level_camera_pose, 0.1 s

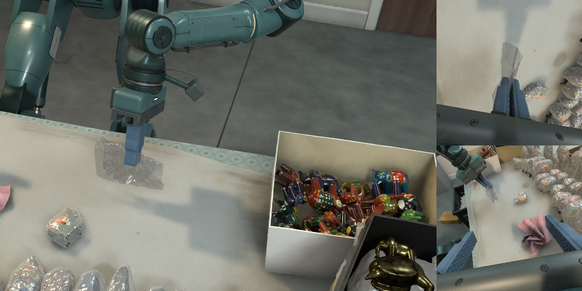R -430 497 727, 79 50 -36, -41 -1 -91, 110. L -104 619 670, -12 93 -36, -28 -38 -88, 3. Camera 699, 4 66 75, 100 -6 0
R393624432579550464459499409110 L474655417488593464472462412003

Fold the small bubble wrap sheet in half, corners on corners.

L473654415484585450474447419002
